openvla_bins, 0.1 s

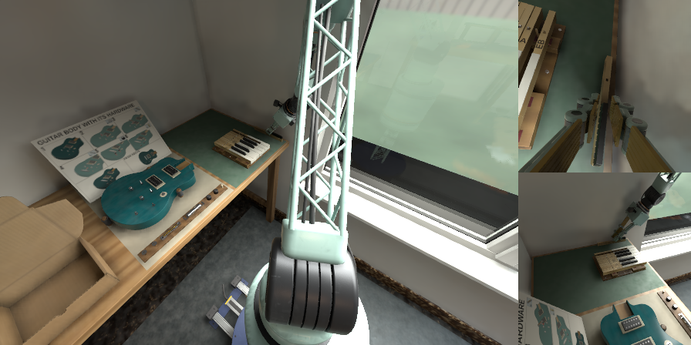R 69 -251 1187, -35 22 91, 62 -67 40, 21. Base. Camera 1577, 0 -70 -72

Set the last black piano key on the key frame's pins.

128 128 128 128 128 128 1 128 128 128
